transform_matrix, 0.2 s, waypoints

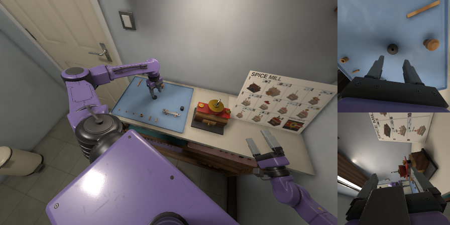R 490 -146 179, 67 74 0, 0 0 -100, 94. L 457 456 71, -1 -1 -100, 99 -15 0, 53. Base. Head 40 58. Camera 103 45 663, 41 34 -85, 64 -77 0
right matrix: 0.744 -0.003 0.668 0.490 -0.668 0.001 0.744 -0.146 -0.003 -1.000 -0.001 0.179; gripper: 0.094
left matrix: 0.147 0.989 -0.005 0.457 0.989 -0.147 -0.007 0.456 -0.007 -0.004 -1.000 0.071; gripper: 0.053
base: 0.000 0.000 0.000
head: 0.696 1.011

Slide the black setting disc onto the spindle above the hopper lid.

right matrix: 0.744 -0.003 0.668 0.490 -0.668 0.002 0.744 -0.147 -0.003 -1.000 -0.001 0.179
left matrix: 0.122 0.993 0.002 0.453 0.993 -0.122 -0.001 0.474 -0.001 0.002 -1.000 0.062
